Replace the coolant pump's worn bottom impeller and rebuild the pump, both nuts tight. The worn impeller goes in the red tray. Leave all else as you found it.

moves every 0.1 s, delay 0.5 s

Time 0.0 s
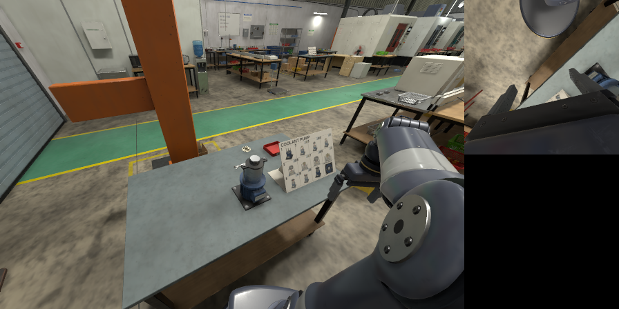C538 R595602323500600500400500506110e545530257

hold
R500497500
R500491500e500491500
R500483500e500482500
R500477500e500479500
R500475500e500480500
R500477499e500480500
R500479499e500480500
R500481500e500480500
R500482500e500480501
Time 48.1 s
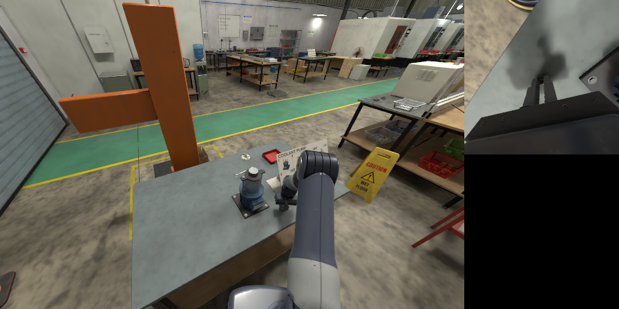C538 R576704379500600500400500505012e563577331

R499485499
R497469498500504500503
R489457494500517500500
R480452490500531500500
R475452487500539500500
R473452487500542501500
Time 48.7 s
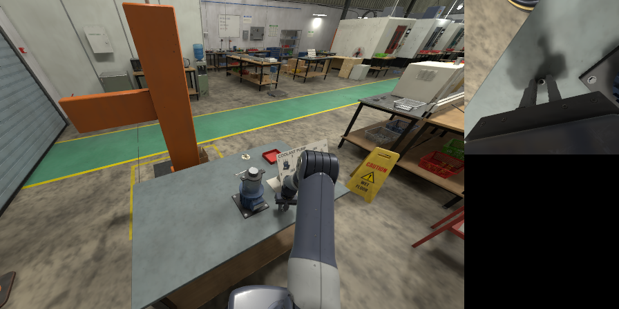C538 R576704379500600500400500505022e563577331

R472452488500543501500
R472453489500543500500
R469453493500545500500
R467455496500546501500
R465456501500547501500
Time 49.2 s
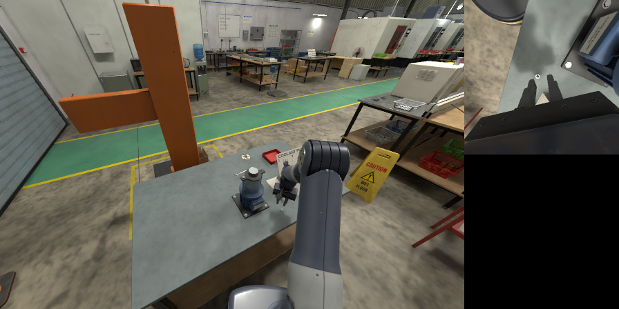C538 R570684376501600500407500537025e556560320

R464459505499547501500
R461461510499548501500
R461465514500547500500
R459468520500547500500
R459475524500545501500
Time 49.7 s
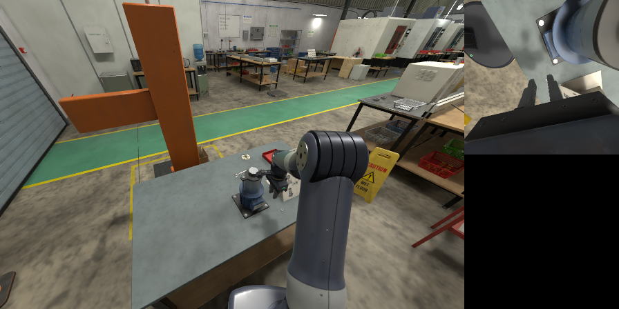C538 R552656371500600501474499597025e546545304

R464489523500538501500
R471502519500530500500
R485514511500518500500
R496520503
R500520499
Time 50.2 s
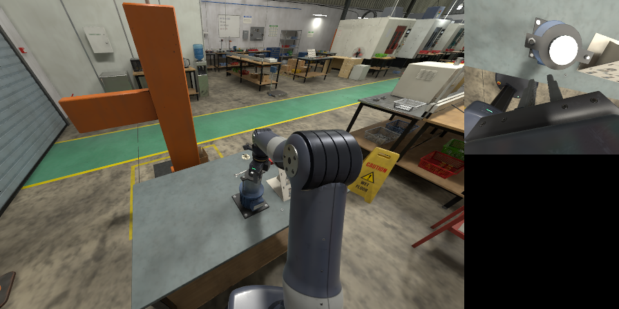C538 R530635378501600500559500580025e538543301

R501516499
R501511499
R501506499
hold
hold
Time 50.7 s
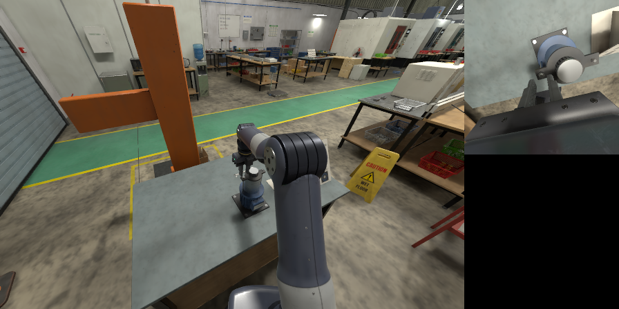C538 R517637386500600499589500546025e532549309

hold
hold
hold
R501500500501501500475
R500500501
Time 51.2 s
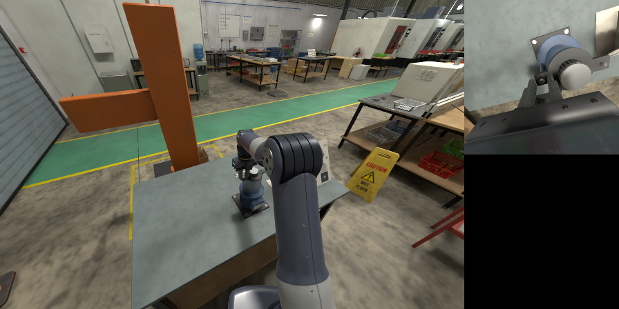C538 R517643386500600500589500546025e532550310

R500500501500500500500
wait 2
R500499500500475500500
R500499500500450500500
R500499500500443500500
R500499500500442500500
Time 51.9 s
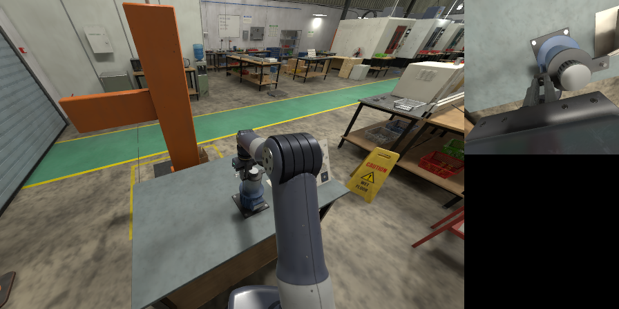C538 R517643387500600500589500545013e532551311

R500499499500440501500
R500499499500440501500
R500499499500441500500
R500499499500441500500
R500499499500442500500
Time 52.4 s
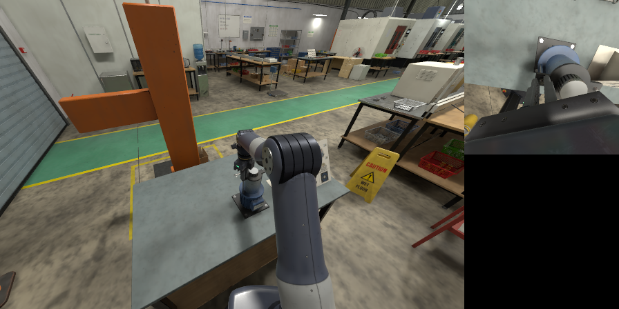C538 R517643387501600500559500581012e532551311

R500499498500443500500
R500499498500441500500
R500499498500442500500
R500499498499441500500
R501499498499441499500
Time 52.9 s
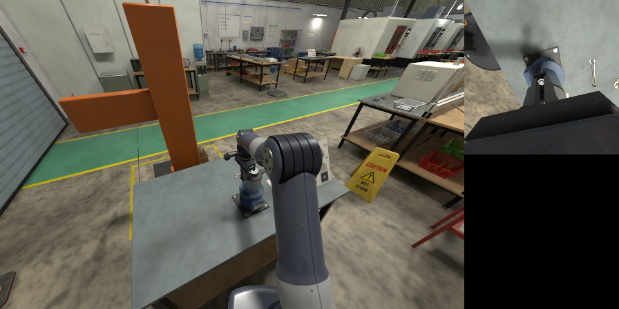C538 R517643387500600500442500582012e532551311

R501499498500442500500
R501499498500442500500
R501499498500443499500
R501499498500443499500
R501499499500442500500
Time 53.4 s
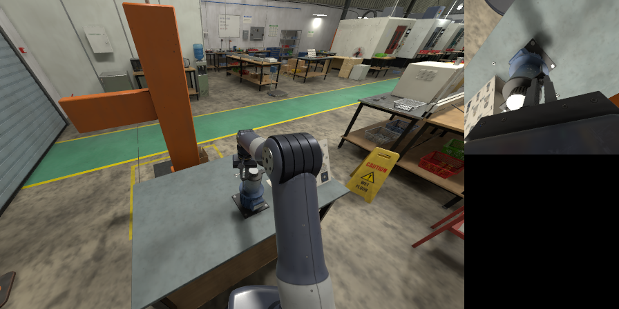C538 R517643387500600500401500485012e532551311

R502499499500441500500
R502499499500442500500
R502499499500442500500
R502499499500442500500
R501499499501441500500
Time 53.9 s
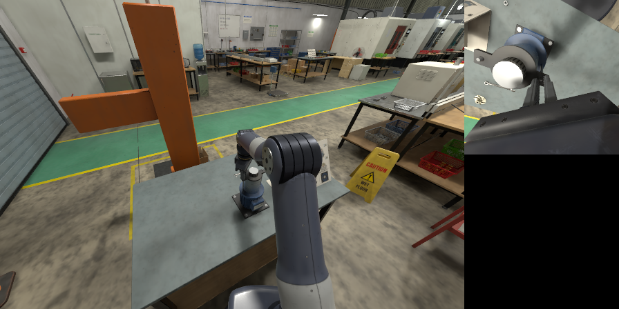C538 R517643387500600500459500409012e532551310

R501499500501442500500
R501499500500446499500
R501499500500466499500
R501499500501488500500
hold
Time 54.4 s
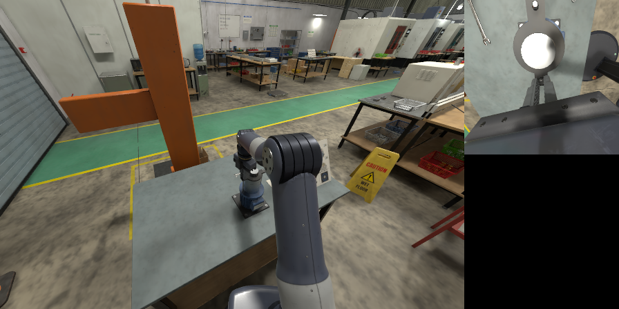C538 R517643386500600500572500431012e532551311

hold
R501499500500500500510
R501499500500500500509
hold
hold
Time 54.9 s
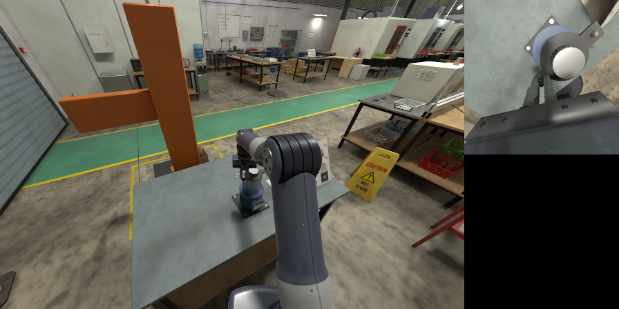C538 R517643386500600500600500499012e532551311

R500500499500505500500
R500500499500525500500
R501499499501546500500
R501499499501555500500
R501499499500556501500
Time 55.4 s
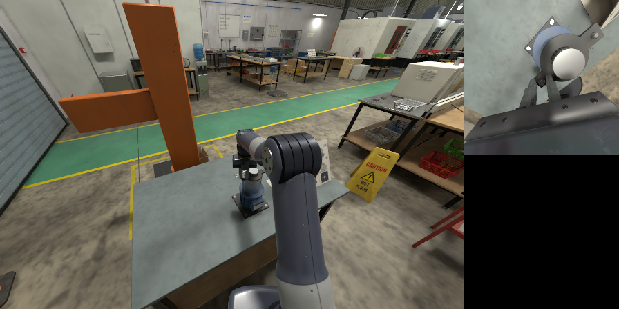C538 R517643387500600500600500499021e532551311

R501499499500557501500
R501499499500557500500
R500499499500557500500
R500499499500557500500
R501499499500556500500
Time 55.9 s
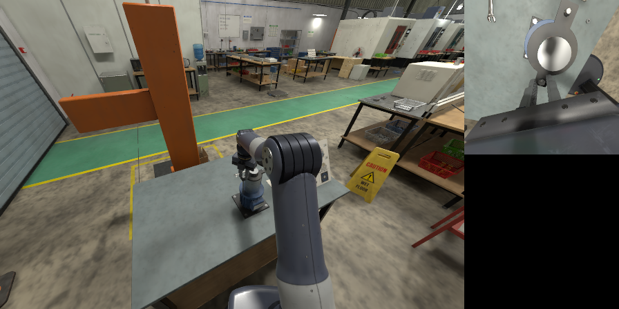C538 R517643387501600500583500444021e532551311

R501499499500557500500
R501500499500557500500
R501500499500556500500
R501499499500557500500
R500499498501558500500
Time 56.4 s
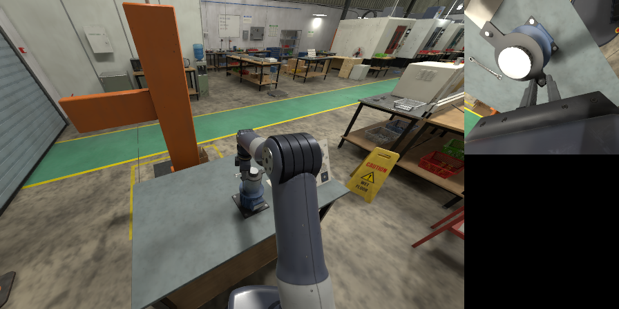C538 R517643387500600500488500401021e532551311

R500499498501557500500
R501499499500557501500
R501499500500557501500
R501499499500557500500
R501499499500556500500
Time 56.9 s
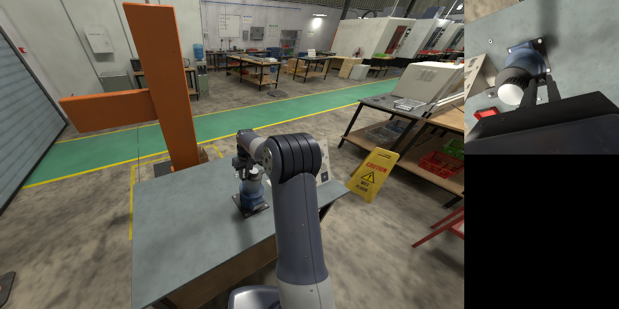C538 R517643387501600500407500464021e532551311

R501499499501556500500
R501500499501558500500
R500499499500557501500
R500499499500557501500
R501499499500552500500
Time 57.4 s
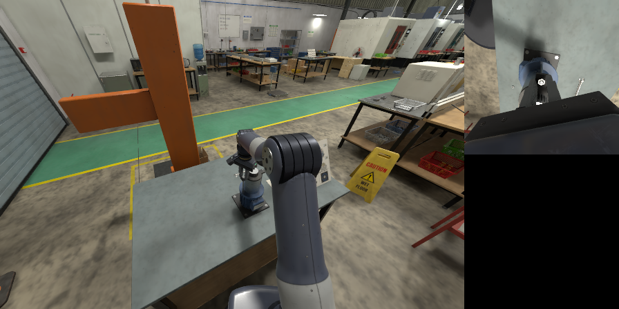C538 R517643387500600500426500567021e532551311

R501499499500533500500
R501499499500512500500
hold
hold
R500500499500500500479
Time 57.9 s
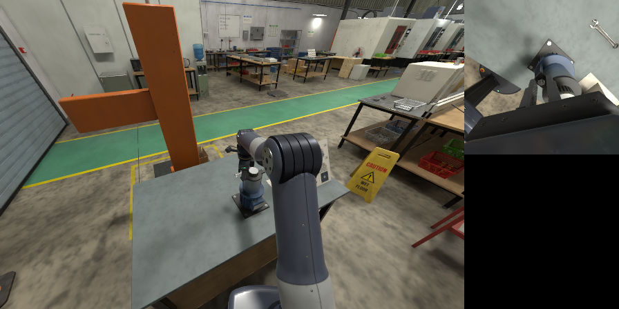C538 R517643387500600500524500597021e532551311

hold
R501499499
R501499499
R501499499501496500500
R501499499501476500500
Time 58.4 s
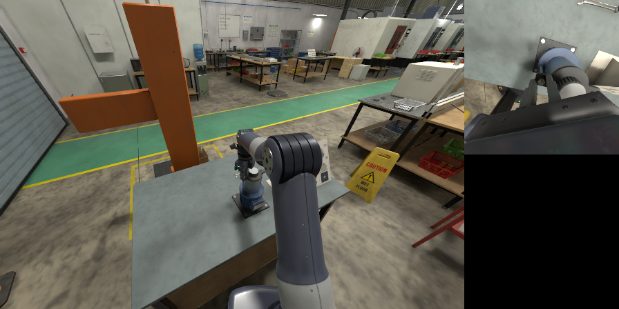C538 R517643387500600500551500586021e532551311

R501499499500454500500
R501499499500444500500
R501499499500443500500
R501499499500444500500
R501499499500443500500
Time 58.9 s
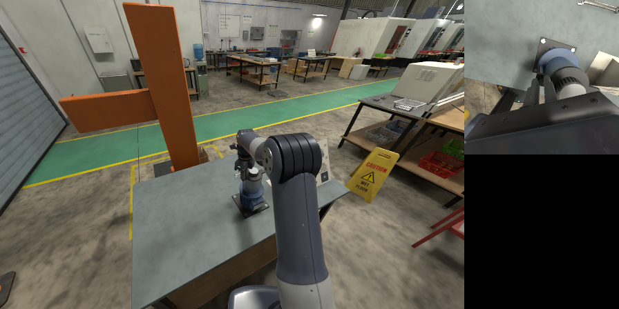C538 R517643387500600500550500587012e532551311

R501499499500442500500
R501499499500443499500
R501499499500444499500
R501499499500443500500
R501499499500442500500
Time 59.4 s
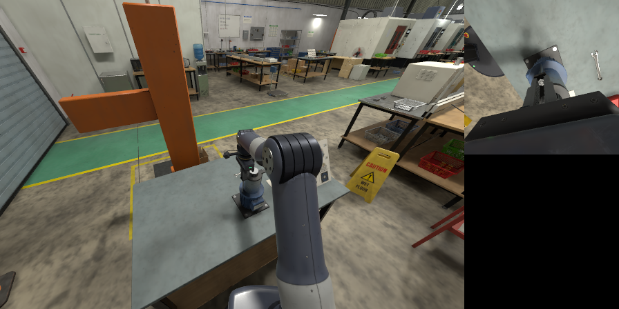C538 R517643387500600500465500593012e532551311

R501499499500443500500
R501499499500443500500
R501499499500442500500
R501499499500443500500
R501499499500444500500
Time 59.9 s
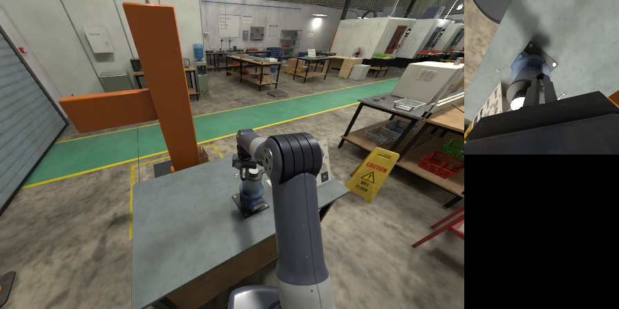C538 R517643387500600500400500501012e532551311

R501500499500444500500
R501500499500442500500
R501500499501443500500
R501500499501443500500
R501500499500443500500
